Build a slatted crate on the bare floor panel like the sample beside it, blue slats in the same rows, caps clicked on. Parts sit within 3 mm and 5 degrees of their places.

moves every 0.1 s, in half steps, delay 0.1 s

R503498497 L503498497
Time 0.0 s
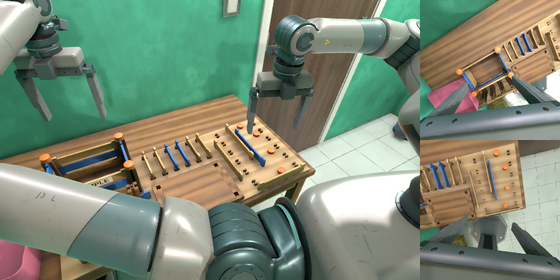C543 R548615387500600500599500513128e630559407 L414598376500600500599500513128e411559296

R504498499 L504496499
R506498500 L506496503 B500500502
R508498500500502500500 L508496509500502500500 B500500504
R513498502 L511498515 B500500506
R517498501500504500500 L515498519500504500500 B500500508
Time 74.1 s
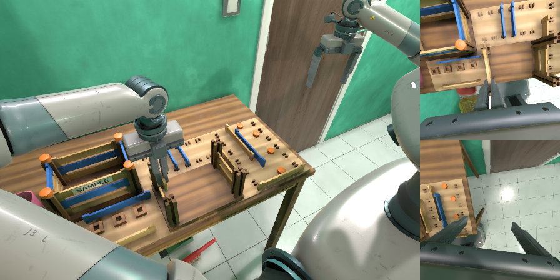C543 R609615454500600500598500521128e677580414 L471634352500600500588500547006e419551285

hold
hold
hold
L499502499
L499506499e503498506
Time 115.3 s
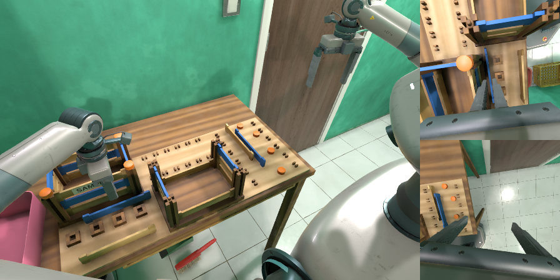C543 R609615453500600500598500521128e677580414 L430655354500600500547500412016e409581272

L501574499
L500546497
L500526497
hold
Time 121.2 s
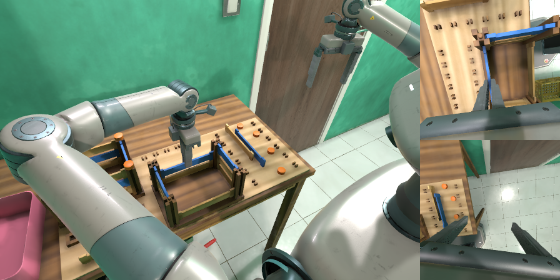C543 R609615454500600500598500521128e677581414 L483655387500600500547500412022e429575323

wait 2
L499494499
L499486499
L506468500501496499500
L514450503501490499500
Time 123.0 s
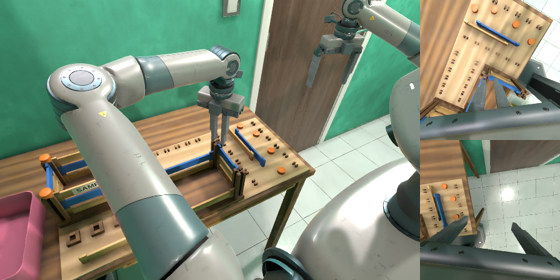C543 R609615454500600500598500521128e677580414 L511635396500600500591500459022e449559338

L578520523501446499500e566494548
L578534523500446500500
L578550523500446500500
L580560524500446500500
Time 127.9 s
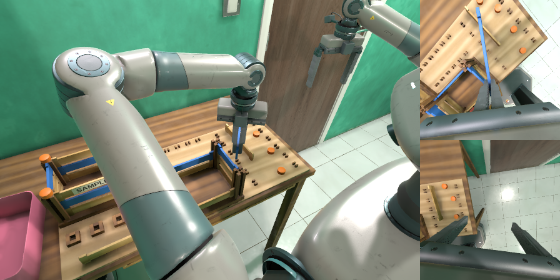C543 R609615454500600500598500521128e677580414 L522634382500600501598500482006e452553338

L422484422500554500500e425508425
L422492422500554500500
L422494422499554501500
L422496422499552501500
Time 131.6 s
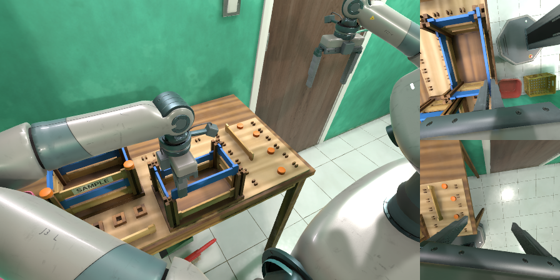C543 R609615454500600500598500521128e677580414 L484640347500600500547500412006e417568295

L499594496
L499594496
L500578497
L500546497e497528506
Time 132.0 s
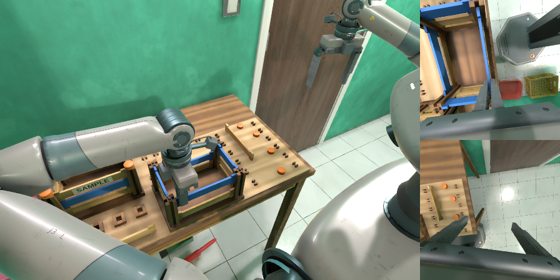C543 R609615454500600500598500521128e677580414 L483652347500600500547500412006e416575297

Le500510503
L500508497
L500502497
hold
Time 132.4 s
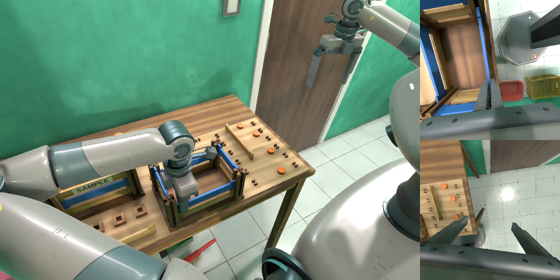C543 R609615454500600500598500521128e677581414 L484658347500600500547500412006e415579298

hold
L500498497500500500516
hold
L500494497
L500486497
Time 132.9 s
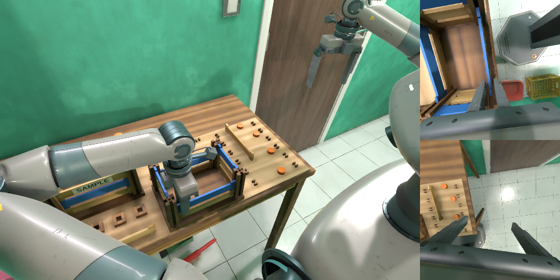C543 R609615454500600500598500521128e677581414 L484658347500600500547500412022e415579298

L500466497
L500440497
L497410497
L495388494
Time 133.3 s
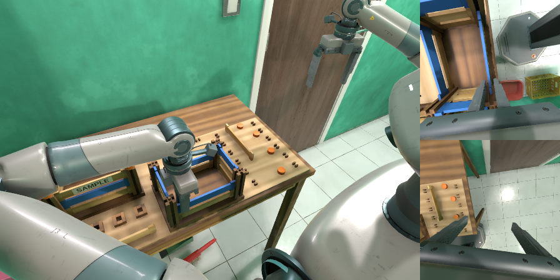C543 R609615454500600500598500521128e677581414 L484654347500600500547500412022e416576297

L479390486
L461408476
L434446461e479484410
L410482450
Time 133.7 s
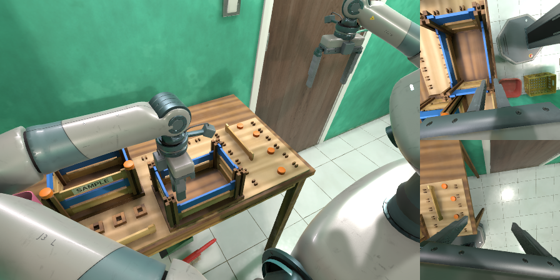C543 R610615454500600500598500521128e677581414 L481638346500600500547500412022e416568292

L393520441
L389548439
L391568438500500500500
L395582439
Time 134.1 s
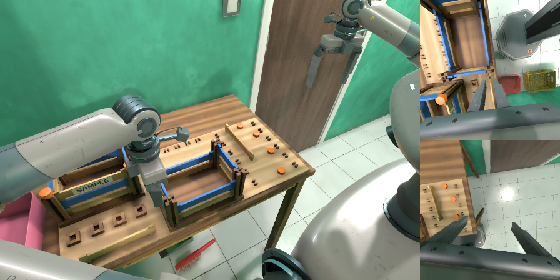C543 R609615453500600500598500521128e677580414 L466638338500600500547500412022e411571274

L396588441e493562387
L402588444
L413580450
L429568459
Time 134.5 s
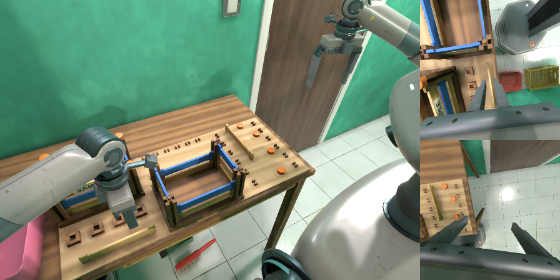C543 R609615453500600500598500521128e677580414 L450651330501600500547499412022e409582255

L452548471
L472528482
hold
L496504496
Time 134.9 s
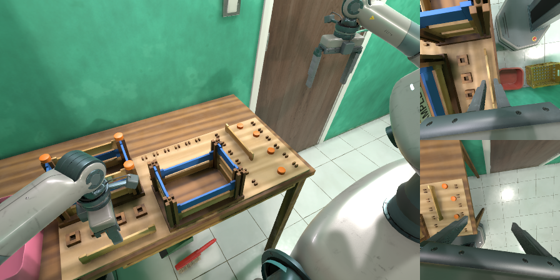C543 R609615453500600500598500521128e677580414 L440660325501600500547500412022e409587246

hold
hold
L500508500
L500520500
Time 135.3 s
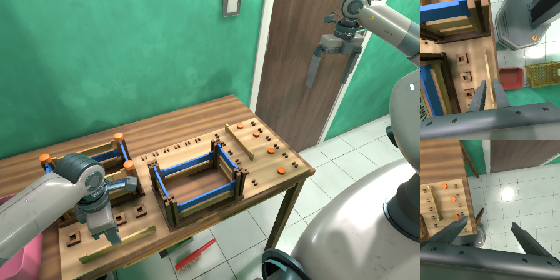C543 R609615453500600500598500521128e677580414 L440661325500600500547500412022e409587245

L501542501
L501558501
L503558500
L501546499
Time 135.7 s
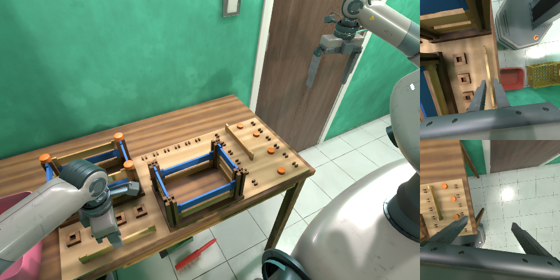C543 R609615453500600500598500521128e677580414 L440667325500600500547500412022e409589246

L501530499
hold
hold
hold
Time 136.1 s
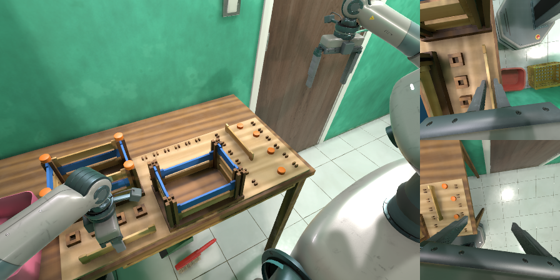C543 R609615453500600500598500521128e677580414 L440672325500600500547500412022e409592247

hold
L500500497500500500478
hold
hold
hold
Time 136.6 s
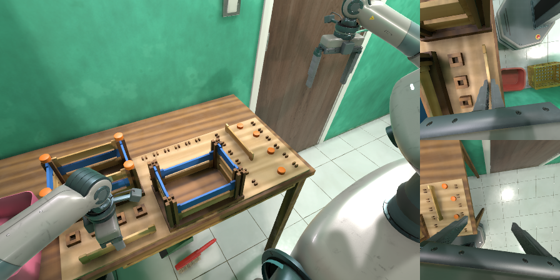C543 R609615453500600500598500521128e677580414 L440672325500600500547500412006e409592247

L501496499
L501492499
L500478500
L500456500e500478500
L499426499e502466496
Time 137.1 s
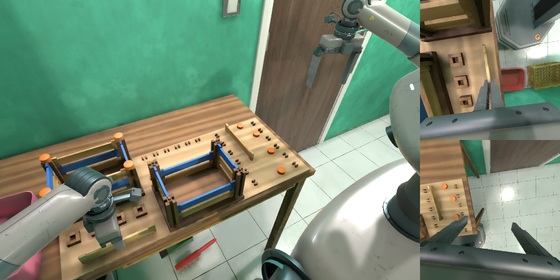C543 R609615453500600500598500521128e677580414 L440672325500600500547500412006e409592247

L500394497
L504374499
L511362503
L525364509
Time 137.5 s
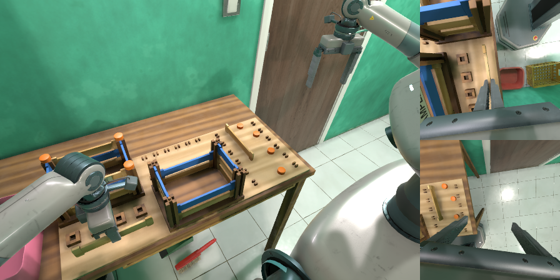C543 R609615453500600500598500521128e677581414 L440658325500600500547500412006e409586246

L543374520
L565394532e500436568
L587422544
L607448554
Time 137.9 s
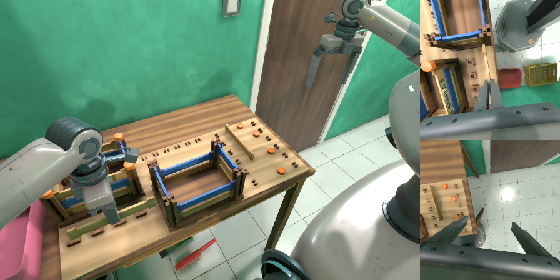C543 R609615453500600500598500521128e677581414 L445638328500600500547500412006e409578251

L619470561
L628484564
L631492564e524456647
L632494566e535454650
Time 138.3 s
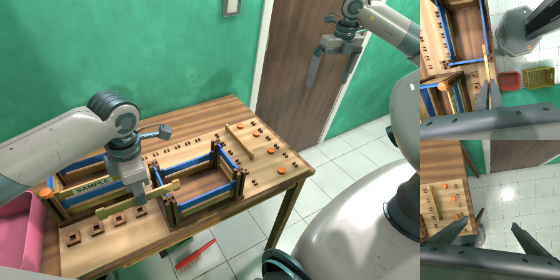C543 R609615454500600500598500521128e677580414 L462632337500600500547500412006e411569270

L632496566
L631498564
L626500563
L611506555
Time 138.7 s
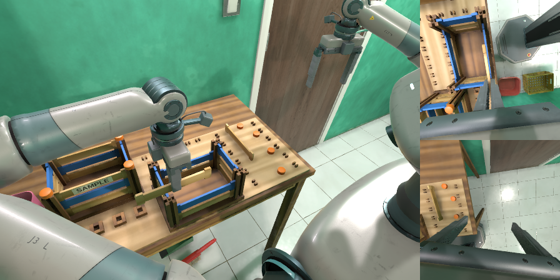C543 R609615454500600500598500521128e677580414 L483631347500600499547500412006e418562293

L589512543
L561516528
L535516514
hold
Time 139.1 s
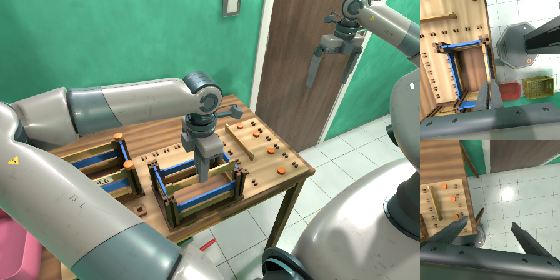C543 R610615454500600500598500521128e677580414 L498633355500600499547500412006e426560311

hold
hold
hold
L500502500
L500506500
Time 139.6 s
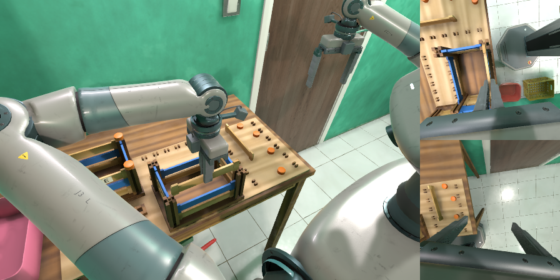C543 R609615454500600500598500521128e677580414 L500634355500600500547500412006e427561313

L499514499e500504503
L499520499
L499524499
L500528497
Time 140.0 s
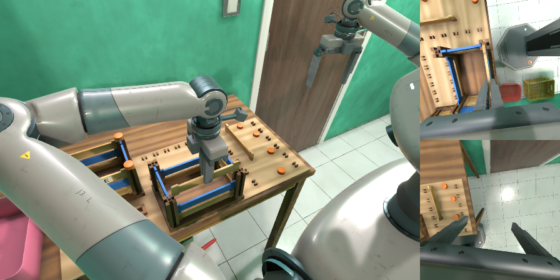C543 R609615454500600500598500521128e677580414 L500636356500600500547500412006e427561313

L500534497
L500542497
L499548496
L499550496
